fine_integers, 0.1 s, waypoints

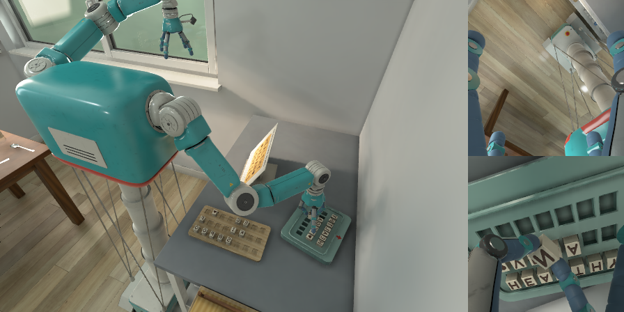R 198 -708 82, -2 -11 -99, 23 -97 10, 20, tips 0 -17 123, 91 0 113, 0 16 123, -94 0 110. L 418 -16 568, 0 0 -100, 0 -100 0, 126, tips 0 73 123, 73 0 123, 0 -73 123, -73 0 123. Base. Camera -476 -656 894, 70 30 -65, 39 -92 0
19775,-70802,8182,30180,3508,-515,1968,0,-1716,12308,9123,0,11289,0,1592,12316,-9446,0,11021,41846,-1595,56807,31387,9,40,12610,0,7270,12313,7279,0,12309,0,-7278,12309,-7279,0,12308,0,0,0

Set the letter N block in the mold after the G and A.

22730,-73906,8103,30200,-62,-508,1572,0,-1581,12326,9369,0,11069,0,1386,12225,-9492,0,10983,41882,-1627,56785,31390,12,-8,12610,0,7273,12312,7279,0,12309,0,-7278,12309,-7280,0,12308,8,-6,-1
